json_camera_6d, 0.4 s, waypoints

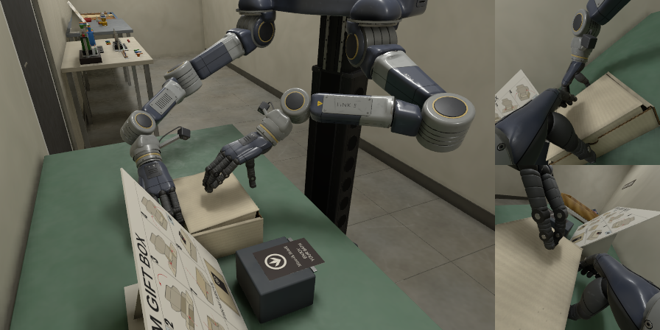R -169 124 823, 22 93 30, 33 21 -92, 72, tips 15 3 125, 21 91 125, 4 91 125, -12 91 122, -28 93 108. L -40 44 846, -21 90 38, 90 3 43, 96, tips 15 12 123, 21 -106 124, 3 -106 126, -13 -106 121, -28 -105 102. Base. Camera 1328, -2 -88 -48
{"right": {"position": [-0.169, 0.124, 0.823], "rotation": [0.917, -0.300, 0.262, 0.333, 0.214, -0.918], "gripper": 0.072, "thumb": [0.015, 0.003, 0.125], "index": [0.021, 0.091, 0.125], "middle": [0.004, 0.091, 0.125], "ring": [-0.012, 0.091, 0.122], "little": [-0.028, 0.093, 0.108]}, "left": {"position": [-0.040, 0.044, 0.846], "rotation": [-0.375, -0.432, 0.820, 0.904, 0.028, 0.428], "gripper": 0.096, "thumb": [0.015, 0.012, 0.123], "index": [0.021, -0.106, 0.124], "middle": [0.003, -0.106, 0.126], "ring": [-0.013, -0.106, 0.121], "little": [-0.028, -0.105, 0.102]}, "base": [0.000, 0.000, 0.000]}

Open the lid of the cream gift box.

{"right": {"position": [-0.169, 0.124, 0.823], "rotation": [0.917, -0.300, 0.263, 0.333, 0.214, -0.918], "gripper": 0.072, "thumb": [0.015, 0.003, 0.124], "index": [0.021, 0.091, 0.125], "middle": [0.004, 0.090, 0.125], "ring": [-0.013, 0.091, 0.122], "little": [-0.028, 0.093, 0.108]}, "left": {"position": [-0.041, 0.043, 0.848], "rotation": [-0.375, -0.439, 0.817, 0.897, 0.049, 0.438], "gripper": 0.096, "thumb": [0.015, 0.012, 0.124], "index": [0.021, -0.106, 0.124], "middle": [0.004, -0.106, 0.126], "ring": [-0.013, -0.107, 0.121], "little": [-0.028, -0.104, 0.103]}, "base": [0.000, 0.000, 0.000]}
